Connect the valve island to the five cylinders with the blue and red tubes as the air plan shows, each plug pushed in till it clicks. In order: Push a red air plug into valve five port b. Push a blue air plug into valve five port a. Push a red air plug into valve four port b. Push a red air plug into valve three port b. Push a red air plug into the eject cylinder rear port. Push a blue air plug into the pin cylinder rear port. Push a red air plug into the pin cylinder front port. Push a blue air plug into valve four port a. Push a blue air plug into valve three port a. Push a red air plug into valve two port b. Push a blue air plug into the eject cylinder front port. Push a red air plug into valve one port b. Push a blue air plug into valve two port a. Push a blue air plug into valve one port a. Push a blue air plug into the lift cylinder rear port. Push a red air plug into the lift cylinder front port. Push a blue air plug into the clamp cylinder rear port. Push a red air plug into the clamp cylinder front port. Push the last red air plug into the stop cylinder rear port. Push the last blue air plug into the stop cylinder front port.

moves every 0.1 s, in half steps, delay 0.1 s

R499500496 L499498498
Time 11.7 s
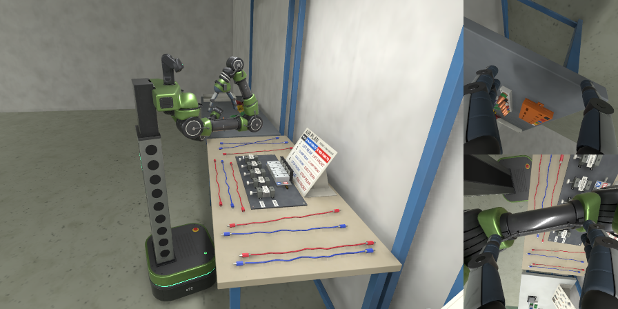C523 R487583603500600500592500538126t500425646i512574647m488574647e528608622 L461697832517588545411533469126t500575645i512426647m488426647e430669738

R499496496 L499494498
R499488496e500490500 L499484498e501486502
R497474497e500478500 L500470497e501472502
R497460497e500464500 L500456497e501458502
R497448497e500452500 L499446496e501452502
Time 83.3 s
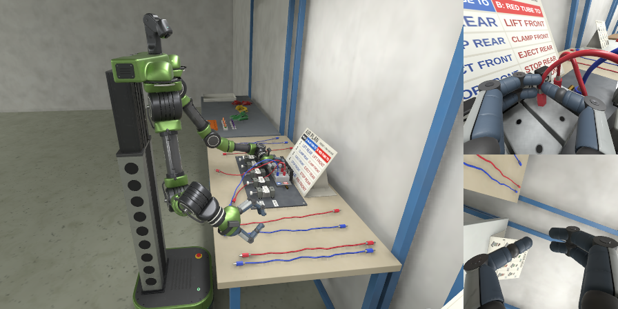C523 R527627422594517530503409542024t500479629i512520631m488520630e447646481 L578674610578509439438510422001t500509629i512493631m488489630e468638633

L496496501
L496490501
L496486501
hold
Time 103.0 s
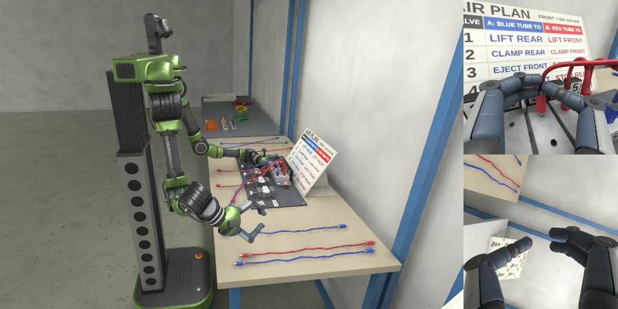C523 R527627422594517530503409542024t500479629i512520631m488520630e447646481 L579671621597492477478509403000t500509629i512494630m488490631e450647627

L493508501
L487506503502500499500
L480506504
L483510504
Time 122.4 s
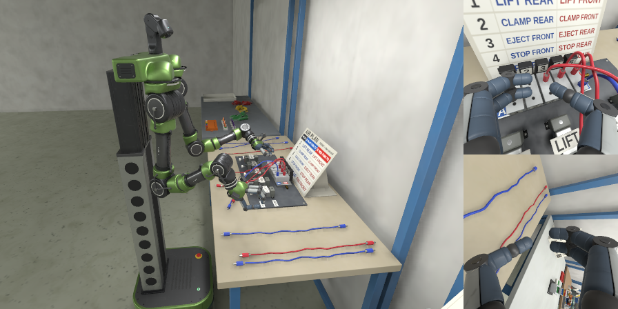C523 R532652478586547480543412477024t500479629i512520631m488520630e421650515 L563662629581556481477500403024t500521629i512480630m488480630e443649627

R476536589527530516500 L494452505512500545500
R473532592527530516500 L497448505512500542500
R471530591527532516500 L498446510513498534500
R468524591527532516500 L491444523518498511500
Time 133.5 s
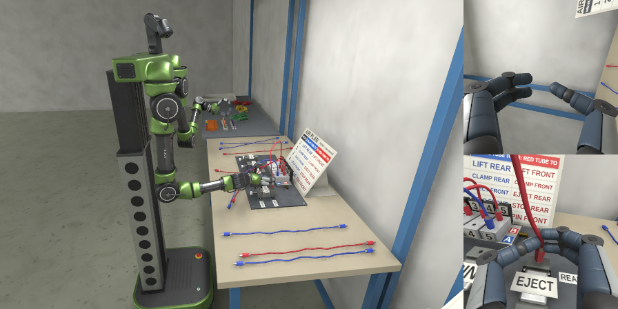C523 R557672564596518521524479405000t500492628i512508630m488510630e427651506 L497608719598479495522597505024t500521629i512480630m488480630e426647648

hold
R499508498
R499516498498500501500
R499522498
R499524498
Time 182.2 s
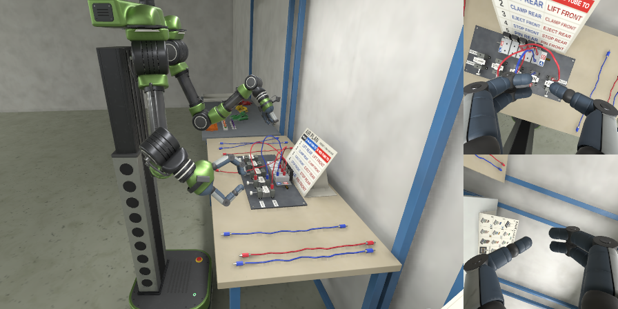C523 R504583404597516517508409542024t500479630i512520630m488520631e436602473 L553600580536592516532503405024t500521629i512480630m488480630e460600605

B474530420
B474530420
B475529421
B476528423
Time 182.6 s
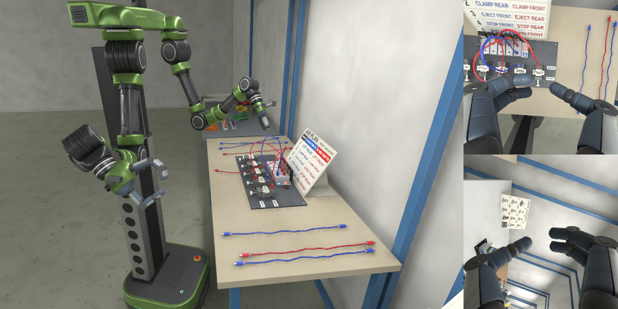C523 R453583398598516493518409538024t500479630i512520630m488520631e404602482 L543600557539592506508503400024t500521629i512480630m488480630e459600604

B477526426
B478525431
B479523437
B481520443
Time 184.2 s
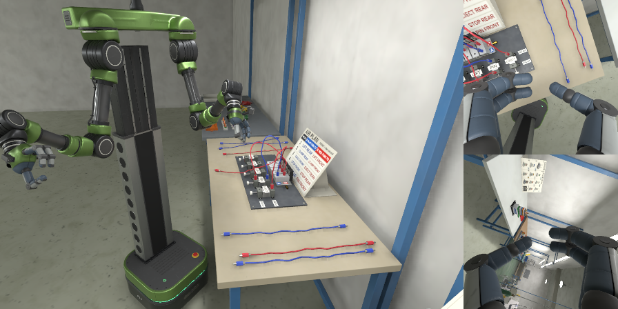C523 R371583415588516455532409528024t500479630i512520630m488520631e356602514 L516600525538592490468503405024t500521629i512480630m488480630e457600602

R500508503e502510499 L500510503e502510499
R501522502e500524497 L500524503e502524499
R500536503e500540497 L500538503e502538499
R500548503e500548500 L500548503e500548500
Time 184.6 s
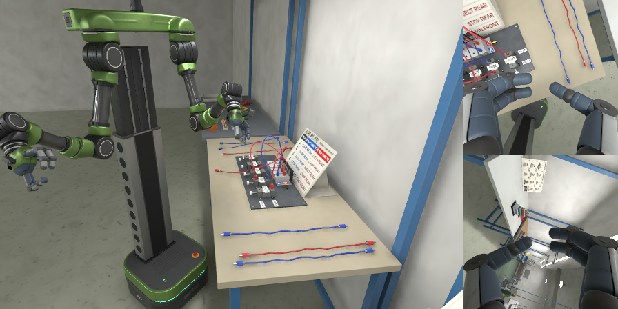C523 R371585415588516455532409528024t500479630i512520630m488520631e356603514 L516603526538592490468503405024t500521629i512480630m488480630e457601602

R498558504e501552504 L500558503e497552503
R498558504e501552504 L500558503e497552503
R498554504e501550502 L500554503e498550501
R500548503e500550500 L500550503e500550500
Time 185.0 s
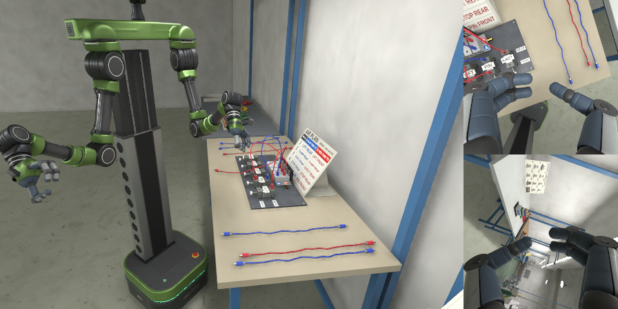C523 R371596415588516455532409528024t500479630i512520630m488520631e356612515 L516613526538592490469503405024t500521629i512480630m488480630e457610602

R500548503e500550500 L500550503e500550500
R500546503e500550497 L500548503e502550499
R500546503e499550498 L500546503e502550499
R500546503e500550500 L498548504e502550499
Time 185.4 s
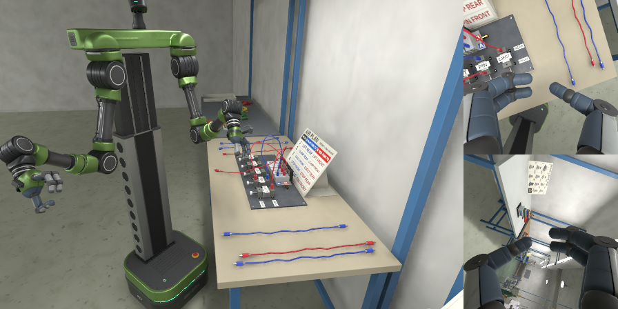C523 R371605415588516455532409528024t500479630i512520630m488520631e356621515 L516622526538592490468503405024t500521629i512480630m488480630e456619603

R501548504e500550500 L498548504e500550500
R500548506e500550500 L498548504e502550499
R498548504e500550500 L500548503e502550499
R500548503e500550500 L500550503e502550499
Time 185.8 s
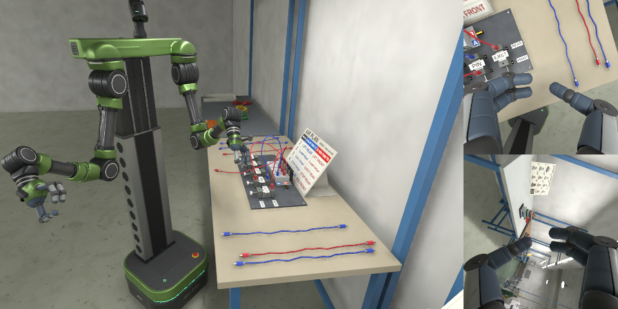C523 R371614415588516455532409528024t500479630i512520630m488520631e356630515 L516631526538592490468503405024t500521629i512480630m488480630e456628603

R500546503e500550497 L500548503e502550499
R500548503e500550497 L500550503e502550499
R500544503e500550497 L500546503e503550497
R500538503e498548494 L500538503e505548493
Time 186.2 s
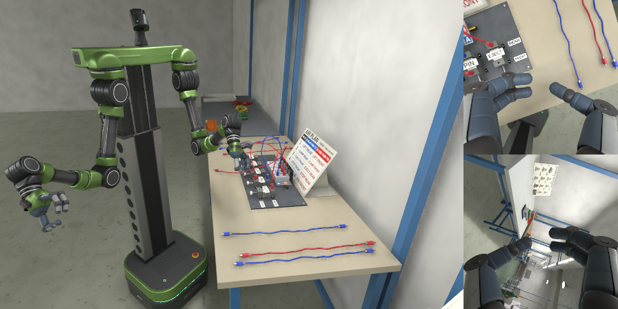C523 R371623415588516455532409528024t500479630i512520630m488520631e356639515 L516640526538592490468503405024t500521629i512480630m488480630e457638602

R500524503e498538494 L500526503e505536493
R500512503
hold
hold
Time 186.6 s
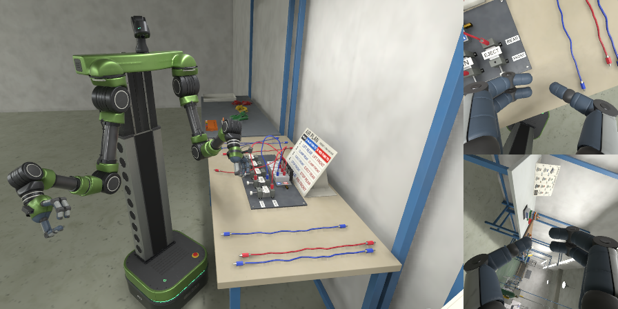C523 R371627415588516455532409528024t500479630i512520630m488520631e356646514 L516645525538592490468503405024t500521629i512480630m488480630e457644602

hold
hold
L500502500
L494514481501494507500
L488530455502488514500
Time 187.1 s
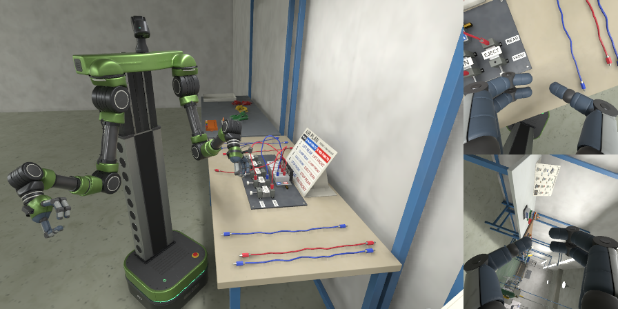C523 R371627415588516455532409528024t500479630i512520630m488520631e356646514 L516645525538592490468503405024t500521629i512480630m488480630e457644602

L481548426504480523500
L476560407504474529500
L471570399503472531500
L469574397503470531500
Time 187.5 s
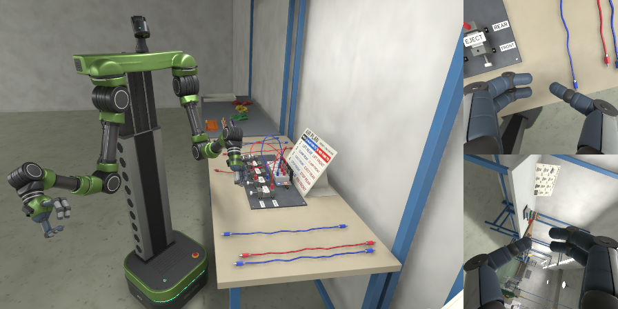C523 R371627415588516455532409528024t500479630i512520630m488520631e356646514 L513652514527596496479502402024t500521629i512480630m488480630e459641595

L468580401502470533500
L469584408501470531500
L470584423501474528500
L475578437500476524500
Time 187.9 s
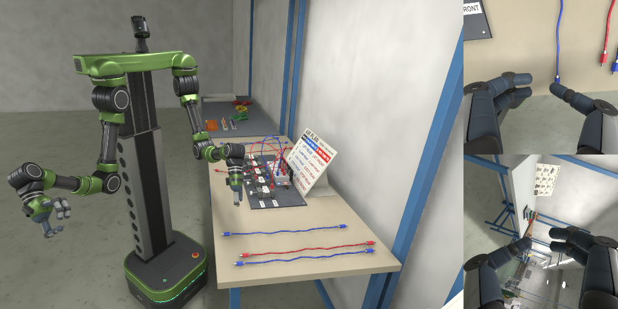C523 R371627415588516455532409528024t500479630i512520630m488520631e356646514 L507667496507600502497503400024t500521629i512480630m488480630e462635584

L481564456497482518500
L485548471498486513500
L490528485498492507500
hold
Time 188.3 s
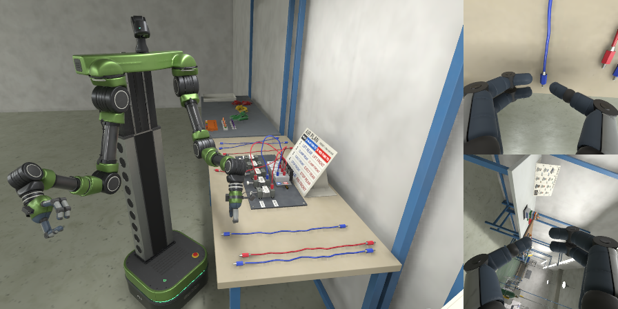C523 R371627415588516455532409528024t500479630i512520630m488520631e356646514 L503679486494600503509503400024t500521629i512480630m488480630e463631578

hold
hold
L501522502t500496500i500504500m500503500
L503546500499498498500t500498499i500501500m500501500
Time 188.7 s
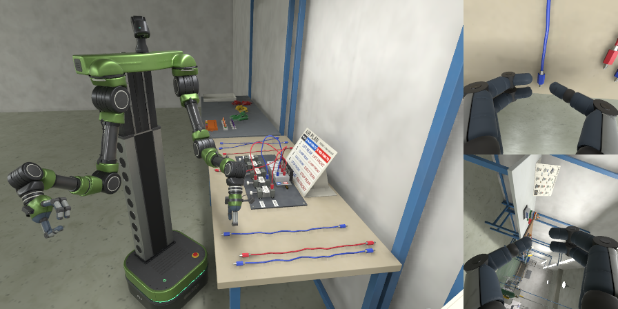C523 R371627415588516455532409528024t500479630i512520630m488520631e356646514 L502681485493600503510503401024t500521629i512480630m488480630e463631577

L503564500t500497500i500503500m500503500
L503566500t500498499
L501558502t500495498i500503499m500504499
L500548503t500499500i500501500m500501500
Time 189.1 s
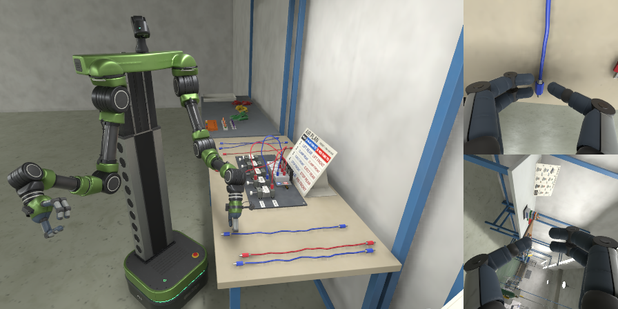C523 R371627415588516455532409528024t500479630i512520630m488520631e356646514 L503691485493600502511503401018t500518629i512483630m488483630e463630577

L500532503t500498499i500502499m500502499
L500518503499500498500t500497502i500504501m500504501
L500508503
Lt500497501i500504501m500504501
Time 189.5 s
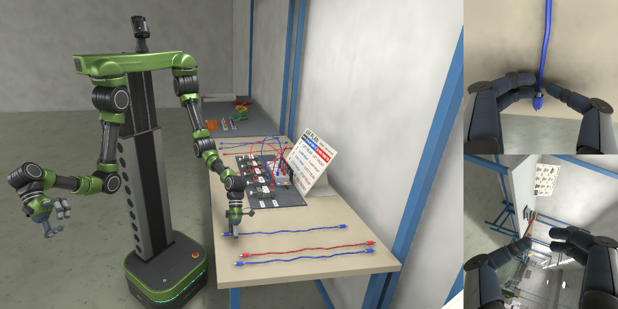C523 R371627415588516455532409528024t500479630i512520630m488520631e356646514 L503698485494600502511503401012t500515628i512485630m488486630e464630576

Lt500496501i500505500m500505500
Lt500496501i500505500m500505500
Lt500496501i500505500m500506500
Lt500498500i500506499m500500499
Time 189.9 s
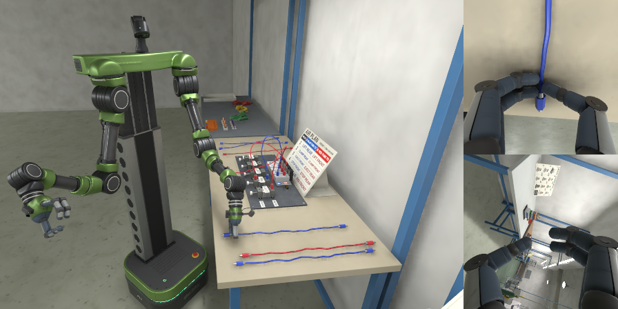C523 R371627415588516455532409528024t500479630i512520630m488520631e356646514 L503698484494600502511502401003t500510629i512490631m488490631e464630577

Lt500501500i500506499
L500502506i500504499
L500492506t500496498i500503498m500505498
L498478504t500493496i500504496m500507497
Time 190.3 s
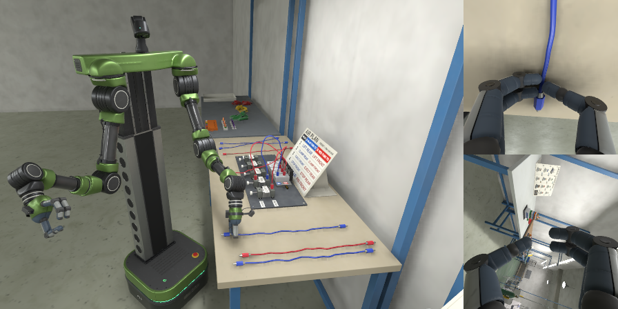C523 R371627415588516455532409528024t500479630i512520630m488520631e356646514 L503698484494600502511502401003t500511629i512493632m488490631e464630577

L500456503t500491495i500506496m500508497
L498442501t500494497i500505497m500506498
L498454504t500496498i500503498m500503499
L498476504
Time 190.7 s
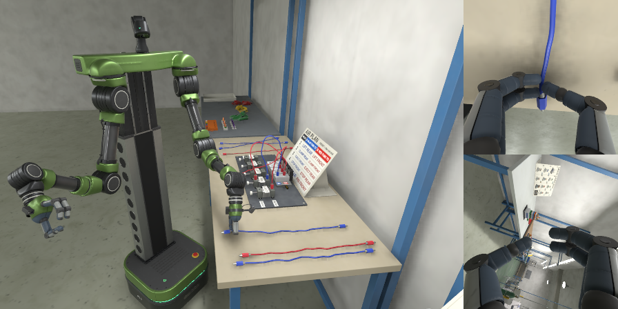C523 R371627415588516455532409528024t500479630i512520630m488520631e356646514 L503692484494600502511502401001t500510629i512492631m488492631e463631577

Lm500503498
hold
Lm500504498
Lt500495497i500504497
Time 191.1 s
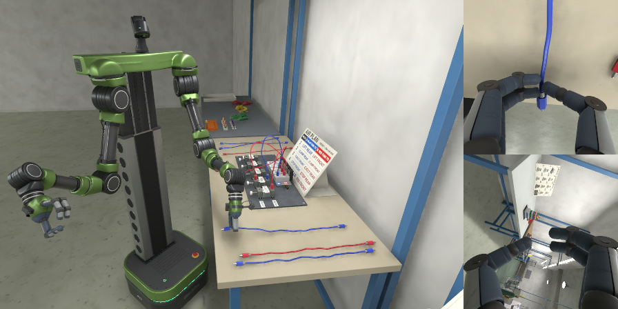C523 R371627415588516455532409528024t500479630i512520630m488520631e356646514 L503689485494600502511503401002t500510630i512491631m488492631e463631577

hold
L500486500497502497500
L502458496495508491500i500505498
L502426493490516485500
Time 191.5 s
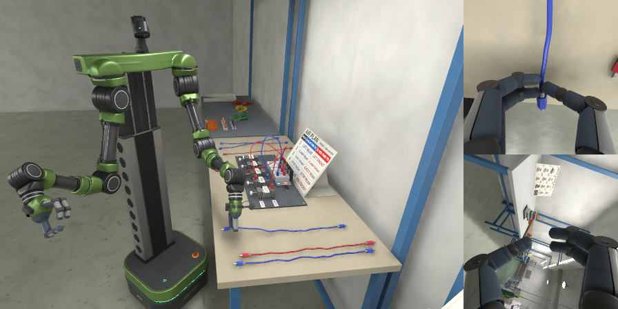C523 R371627415588516455532409528024t500479630i512520630m488520631e356646514 L503688485494600502511502401002t500510629i512491631m488492631e463631577

L502396490485522479500t500494497
L501378489482526476500i500505497
L501366489482528473500i500506497m500505498
L501366492482528473500t500493495m500506497
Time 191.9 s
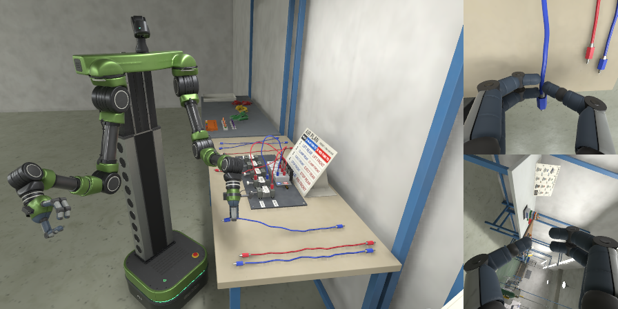C523 R371627415588516455532409528024t500479630i512520630m488520631e356646514 L504672482506600493499493400001t500510630i512492631m488492631e461633579

L500366494481528474500t500492495i500507496
L499366496479528473500
L499366498479528473500
L497366503479528473500
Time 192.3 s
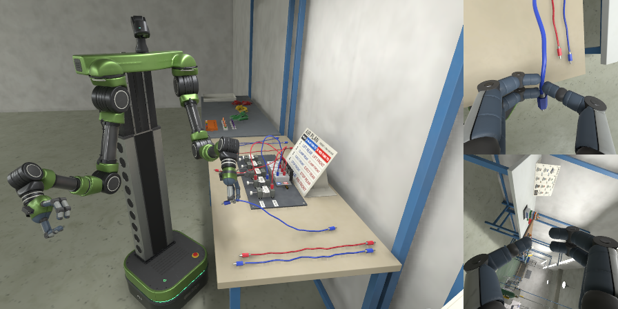C523 R371627415588516455532409528024t500479630i512520630m488520631e356646514 L504648480520596479479483404001t500510629i512492631m488492631e461633579

L498366504478528474500
L498366507478528474500
L498366510478528474500
L498368513478526477500
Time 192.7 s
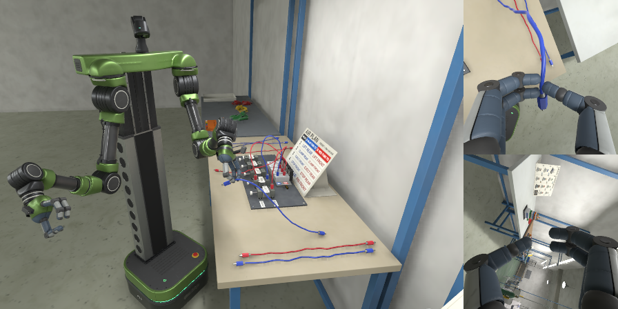C523 R371627415588516455532409528024t500479630i512520630m488520631e356646514 L504624480530587462460476412001t500510629i512492631m488492631e462631578

L497368515478526477500
L499368520476526476500
L498370525476528476500
L499370533476528476500
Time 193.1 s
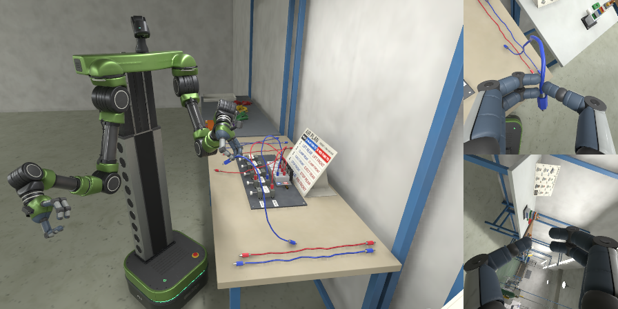C523 R371627415588516455532409528024t500479630i512520630m488520631e356646514 L504600481535576445442472424001t500510629i512492631m488492631e466628575

L499372538476526476500
L498378549475526477500
L500392571475528477500
L503414595475528477500
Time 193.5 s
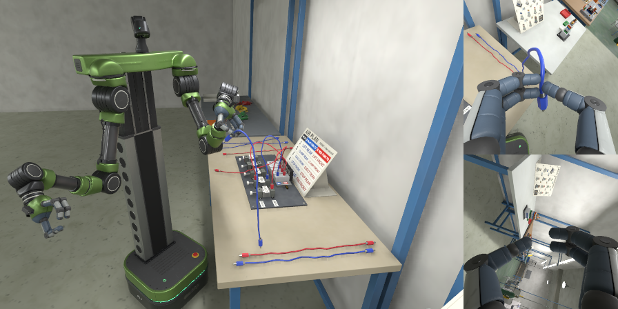C523 R371627415588516455532409528024t500479630i512520630m488520631e356646514 L504577487535561429426471439001t500510629i512492631m488493631e473623573

L507440618475526477500
L509460630476524478500
L508476635478524477500
L507484637478524477500
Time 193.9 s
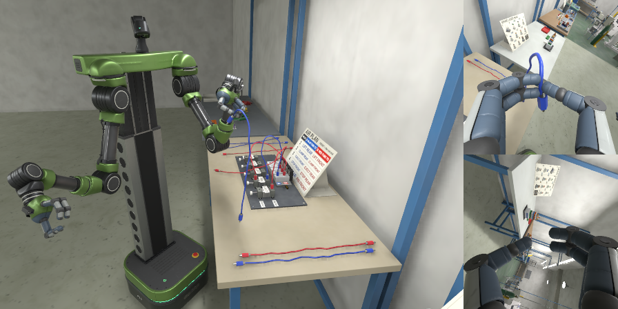C523 R371627415588516455532409528024t500479630i512520630m488520631e356646514 L505564505530544415413475457001t500510629i512492631m488493630e482624582

L505492638476522478500
L505496638476520478500
L503498638476520478500
L501500639477520480500
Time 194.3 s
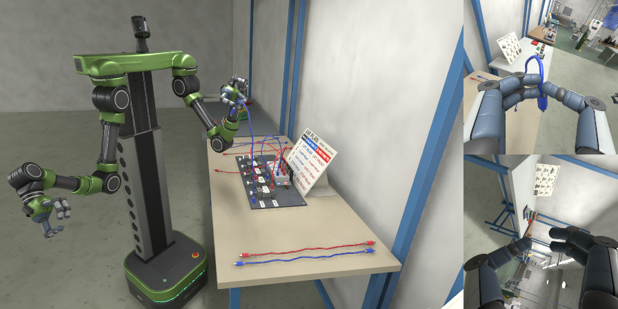C523 R371627415588516455532409528024t500479630i512520630m488520631e356646514 L506561529523527406405483472000t500510629i512492631m488493630e486631600

L498500639477518480500
L497500637478516477500
L494500637478516477500
L490500635479514479500
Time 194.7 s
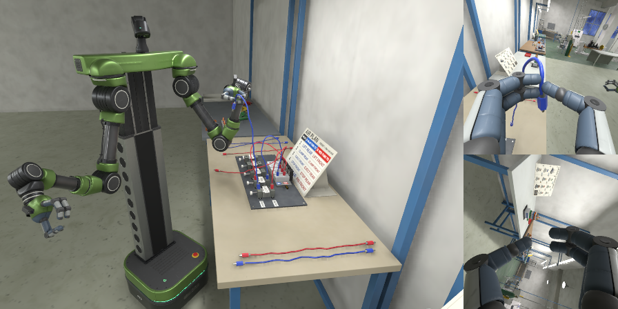C523 R371627415588516455532409528024t500479630i512520630m488520631e356646514 L505561553515511402401494485000t500510629i512492631m488493630e485636618

L487500635479510479500
L483498633480506477500
L479498635480502477500
L473498634482496479500
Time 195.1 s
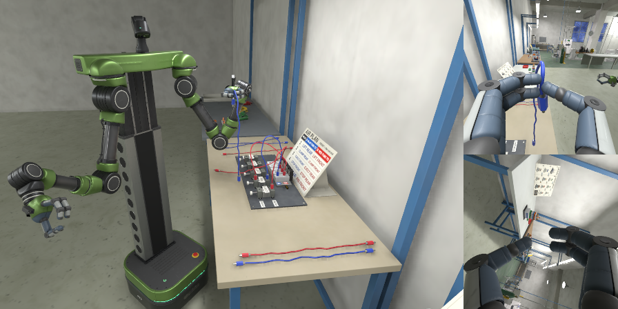C523 R371627415588516455532409528024t500479630i512520630m488520631e356646514 L503560577508496400401507491000t500509629i512492631m488493630e480640632

L470500634484490482500
L470504631486482483500
L475512627485472486500
L484524617485464492500
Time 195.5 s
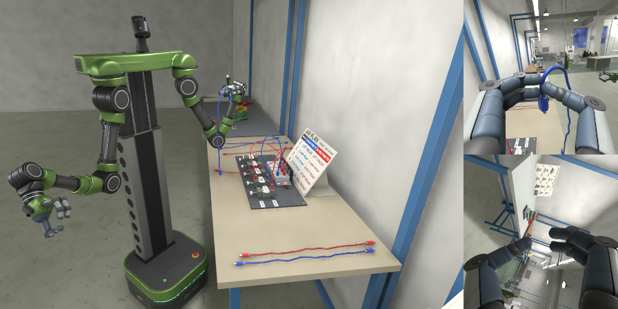C523 R371627415588516455532409528024t500479630i512520630m488520631e356646514 L498560601513485402403518485000t500509629i512494630m488493630e472642644

L493538596483458496500
L498542568486462499500
L500532537491476502500
hold
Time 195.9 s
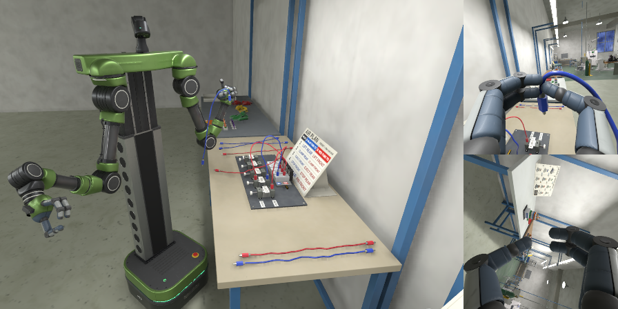C523 R371627415588516455532409528024t500479630i512520630m488520631e356646514 L497566619534475409410520461000t500509629i512494630m488493631e456647646

hold
R500498503
L501500504500500500500
L501502504500498500500
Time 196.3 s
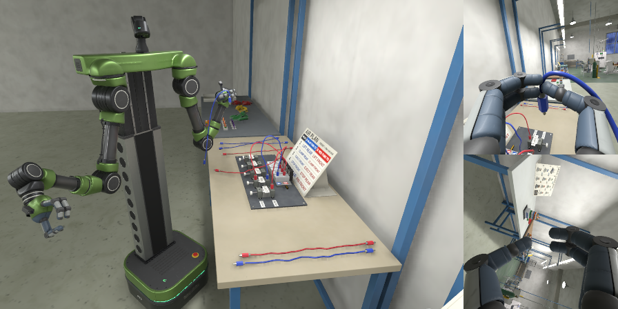C523 R371627415588516455532409528024t500479630i512520630m488520631e356646514 L497567621538474411412518457000t500509629i512494630m488492631e453648645

L516524513495486504500
L535552520492472509500
L556578523493462514500
L568594521496460517500
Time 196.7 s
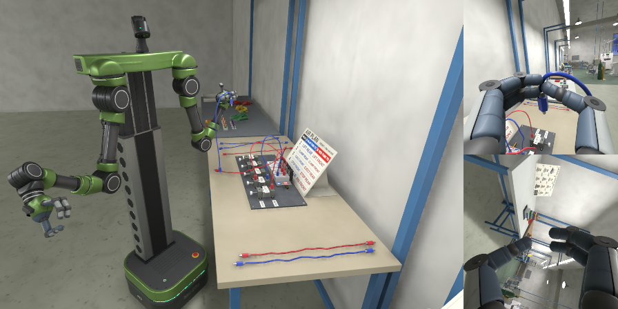C523 R371627415588516455532409528024t500479630i512520630m488520631e356646514 L500571622545473415415515450000t500509629i512494630m488492631e449649642

L572604520497462518500
L569608519499466517500
L563610525500470516500
L560614530502472514500
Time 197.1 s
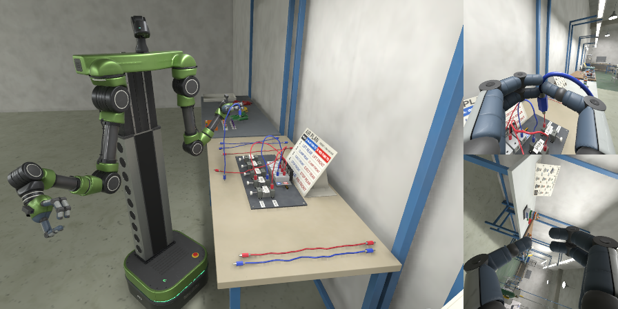C523 R371627415588516455532409528024t500479630i512520630m488520631e356646514 L513589626566476429428506431000t500509629i512494630m488493631e437651631

L556616534502474511500
L551616535503478510500
L550616536505480512500
L548616538506482510500
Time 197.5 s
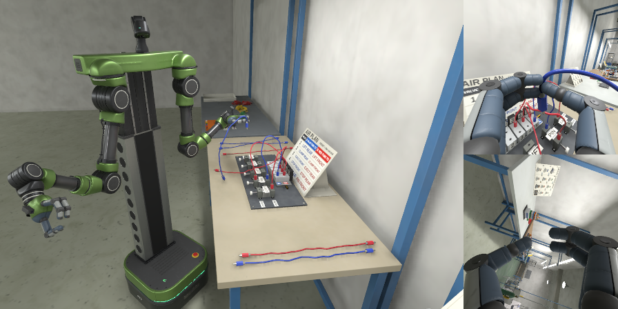C523 R371627415588516455532409528024t500479630i512520630m488520631e356646514 L524610632578482440439502421000t500509629i512494630m488493631e431651626

L548618535508484509500
L549618532509486508500
L553616525511488509500
L557614517512490511500
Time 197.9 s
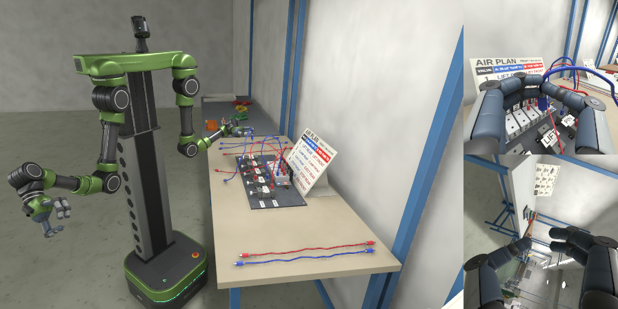C523 R371627415588516455532409528024t500479630i512520630m488520631e356646514 L533631638584488447447502415000t500509629i512494630m488493631e432651626

L564608495513492510500
L569602472513492510500
L573584447515494508500
L576568426515496508500
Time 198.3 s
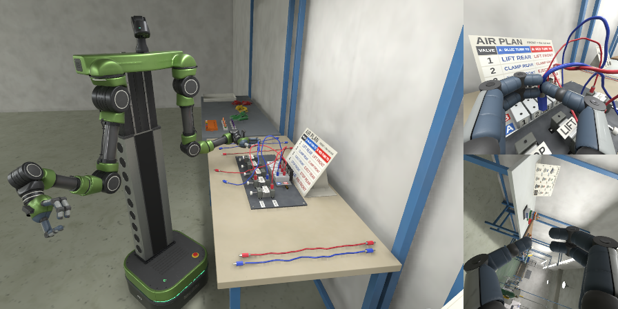C523 R371627415588516455532409528024t500479630i512520630m488520631e356646514 L545652637587496451451506413000t500509629i512494630m488493631e435651629

L576550411514498507500
L575536403511498504500
L565522410508498503500
L551512422507498502500
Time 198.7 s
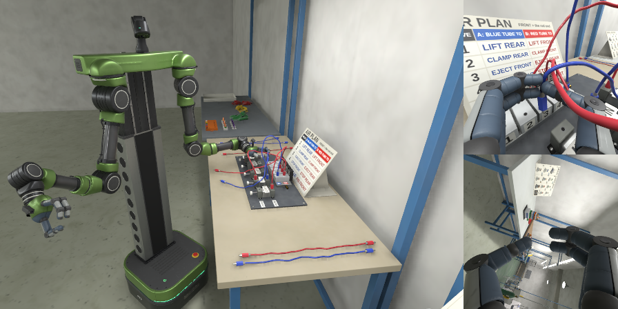C523 R371627415588516455532409528024t500479630i512520630m488520631e356646514 L559663623588503453453512413000t500509629i512494630m488493631e439651631

L537502442
L524498458
L514496477
L508498488
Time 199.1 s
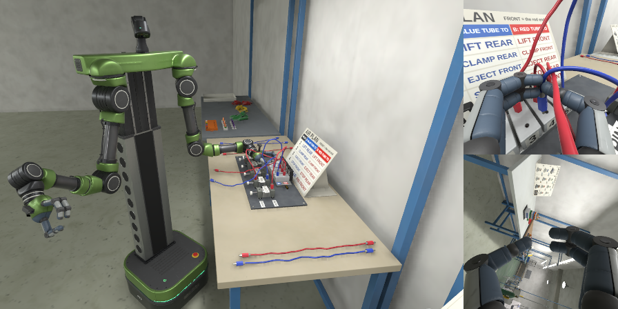C523 R371627415588516455532409528024t500479630i512520630m488520631e356646514 L567664611588505454453514413000t500509629i512494630m488493631e442651631

L505498496
hold
hold
hold
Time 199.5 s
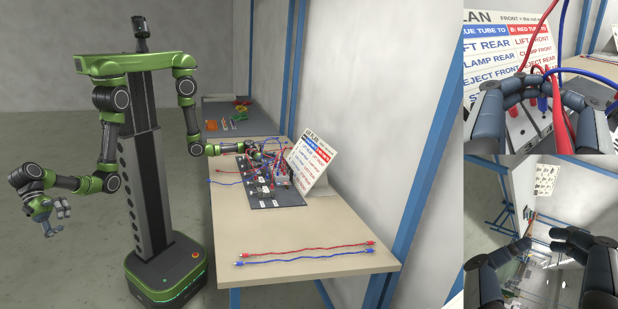C523 R371627415588516455532409528024t500479630i512520630m488520631e356646514 L568664609588506454453514413000t500509629i512494630m488493631e443651631

hold
hold
hold
L497512500497502487500
